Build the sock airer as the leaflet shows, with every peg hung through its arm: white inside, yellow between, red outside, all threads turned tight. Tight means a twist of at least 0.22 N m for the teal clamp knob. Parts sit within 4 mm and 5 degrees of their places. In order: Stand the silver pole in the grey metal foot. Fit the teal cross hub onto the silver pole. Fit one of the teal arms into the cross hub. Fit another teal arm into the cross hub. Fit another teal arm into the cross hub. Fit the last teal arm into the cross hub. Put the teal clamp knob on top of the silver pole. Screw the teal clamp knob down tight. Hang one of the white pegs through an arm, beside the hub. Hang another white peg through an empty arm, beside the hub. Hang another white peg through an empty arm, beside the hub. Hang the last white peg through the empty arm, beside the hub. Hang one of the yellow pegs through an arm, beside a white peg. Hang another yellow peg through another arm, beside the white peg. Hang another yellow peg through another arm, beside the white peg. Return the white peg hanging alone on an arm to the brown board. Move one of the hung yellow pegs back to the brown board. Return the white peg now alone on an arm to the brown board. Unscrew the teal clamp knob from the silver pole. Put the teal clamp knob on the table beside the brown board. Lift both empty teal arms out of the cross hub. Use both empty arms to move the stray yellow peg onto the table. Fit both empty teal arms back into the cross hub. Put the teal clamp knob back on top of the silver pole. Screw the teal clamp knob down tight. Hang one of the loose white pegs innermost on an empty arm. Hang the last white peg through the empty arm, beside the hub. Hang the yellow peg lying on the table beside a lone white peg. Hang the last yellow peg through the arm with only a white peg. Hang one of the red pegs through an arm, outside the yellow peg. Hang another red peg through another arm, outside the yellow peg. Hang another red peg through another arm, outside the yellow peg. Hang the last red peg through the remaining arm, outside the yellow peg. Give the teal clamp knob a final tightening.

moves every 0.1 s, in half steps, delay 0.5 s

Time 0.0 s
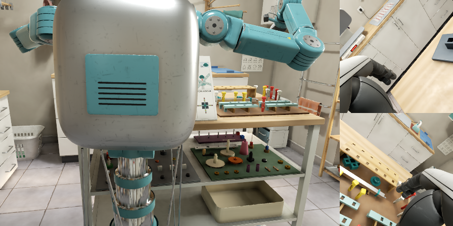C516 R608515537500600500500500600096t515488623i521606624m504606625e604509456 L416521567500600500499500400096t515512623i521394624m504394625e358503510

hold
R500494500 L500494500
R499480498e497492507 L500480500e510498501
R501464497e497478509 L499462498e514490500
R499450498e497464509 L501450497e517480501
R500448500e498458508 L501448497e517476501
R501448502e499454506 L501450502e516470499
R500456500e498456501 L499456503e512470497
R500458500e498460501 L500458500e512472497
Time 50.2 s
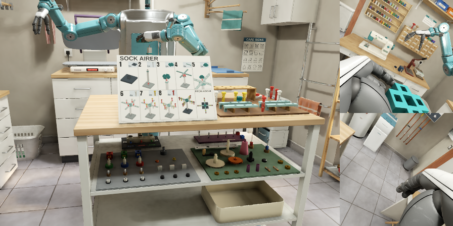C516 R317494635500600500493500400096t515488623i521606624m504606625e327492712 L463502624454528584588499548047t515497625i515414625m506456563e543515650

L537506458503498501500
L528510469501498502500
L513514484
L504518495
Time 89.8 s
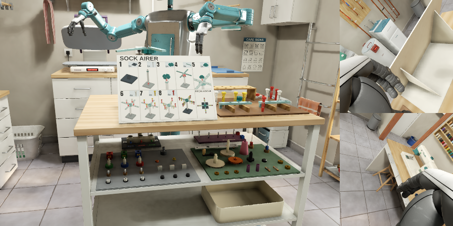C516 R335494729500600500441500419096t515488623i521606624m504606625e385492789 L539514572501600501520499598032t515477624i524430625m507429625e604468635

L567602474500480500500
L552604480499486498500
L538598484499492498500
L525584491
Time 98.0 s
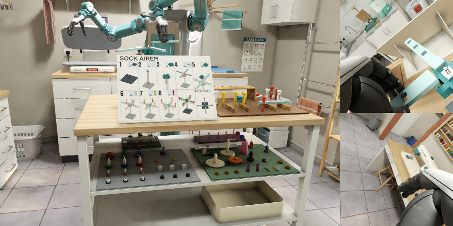C516 R335494729500600500441500419096t515488623i521606624m504606625e385492789 L488502626505600499454503589019t514469624i524436625m506435625e535428622

L500508500
L500504500
hold
hold
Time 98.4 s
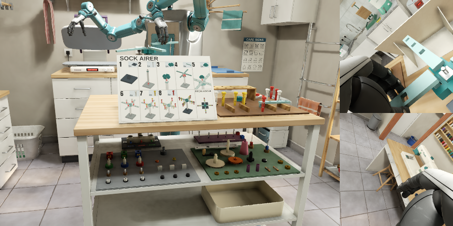C516 R335494729500600500441500419096t515488623i521606624m504606625e385492789 L488505625507600502452502588019t514469624i524436625m506435625e534430621

hold
L500508500
L501516502
L501516502
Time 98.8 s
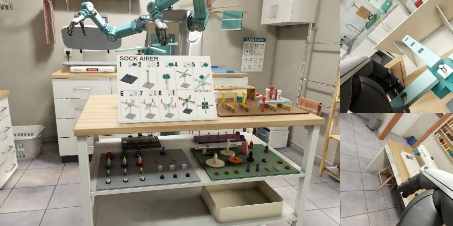C516 R335494729500600500441500419096t515488623i521606624m504606625e385492789 L488506625507600502452502588019t514469624i524436625m506435625e533431621

L500512500
L500508500
hold
hold
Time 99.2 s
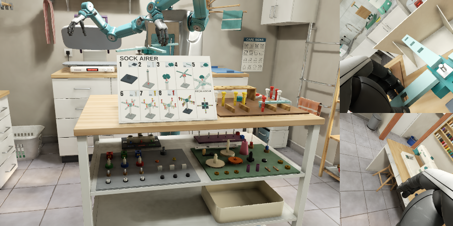C516 R335494729500600500441500419096t515488623i521606624m504606625e385492789 L488507625507600502452502588019t514469624i524436625m506435625e533431621

Lt502487497
hold
Lt501493499i500504499m500504499
Lt500500499i500499500m500500501
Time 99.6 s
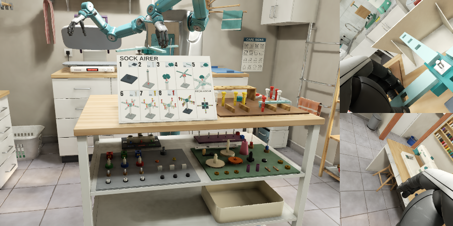C516 R335494729500600500441500419096t515488623i521606624m504606625e385492789 L488509625507600502452502588019t514469624i524436625m506435625e532432620

Lt500501499m500499500
Lt500501499i500498500m500498499
Lt500501500i500498500m500498499
Lt500502500i500497500m500497500
Lt500503500i500497500m500497500
